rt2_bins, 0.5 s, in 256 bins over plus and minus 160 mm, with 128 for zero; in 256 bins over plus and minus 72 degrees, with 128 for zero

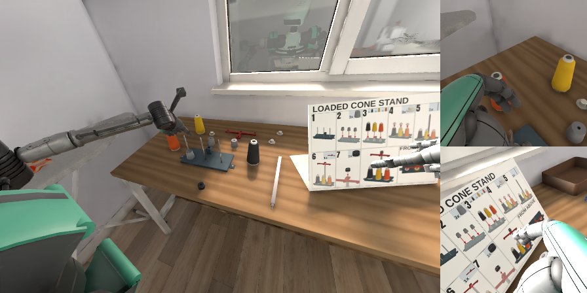R 551 -130 238, 46 55 -70, 77 -64 1, 96, tips 15 -12 123, 23 106 124, 6 106 125, -10 40 66, -21 39 60. L 528 504 162, 54 -7 -84, -17 -99 -2, 48, tips 15 -15 124, 24 -78 125, 6 -78 125, -10 -41 65, -22 -39 59. Base. Head 33 28. Camera 164 49 484, 63 47 -61, 53 -84 -11

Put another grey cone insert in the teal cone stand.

0 128 128 128 128 128 128 0 128 128 128 128 128 128 128 128 128 128 128 128 128 128 128 191 113 101 129 139 143 130 128 128 128 128 128 128 128 128 128 128 128 128 128 128 128 128 128 128 128 128
